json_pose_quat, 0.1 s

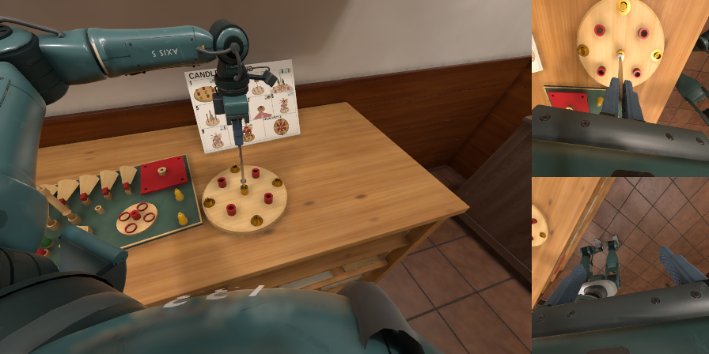R 387 -286 535, 0 0 -100, 0 -100 0, 110. L 484 265 239, -1 0 -100, -82 -57 1, 7. Base. Head 23 46. Camera 104 31 556, 64 27 -72, 39 -92 0
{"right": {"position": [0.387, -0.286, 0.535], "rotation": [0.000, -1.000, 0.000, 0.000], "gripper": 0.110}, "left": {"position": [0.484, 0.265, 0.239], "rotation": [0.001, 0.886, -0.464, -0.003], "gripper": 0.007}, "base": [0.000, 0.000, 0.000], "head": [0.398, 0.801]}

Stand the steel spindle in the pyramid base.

{"left": {"position": [0.484, 0.265, 0.234], "gripper": 0.000}, "head": [0.396, 0.799]}
